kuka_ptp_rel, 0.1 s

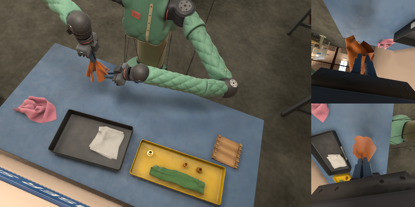R joints 134 34 -114 110 -55 78 151, 659 -54 322, 0 7 -100, -100 -10 -1, 4. L joints 77 49 -68 122 107 -48 -19, 653 5 218, 5 -86 -51, 100 7 -2, 12. Torso joints 546. Base. Camera 1150 373 1089, -45 -8 -89, -35 93 9

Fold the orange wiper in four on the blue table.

R: PTP_REL {A1 0.00, A2 -0.03, A3 0.02, A4 0.06, A5 0.00, A6 -0.04, A7 0.09}
R: GRIP(0.0)
L: PTP_REL {A1 0.01, A2 -0.03, A3 -0.07, A4 0.14, A5 -0.18, A6 0.10, A7 0.21}
L: GRIP(6.3)
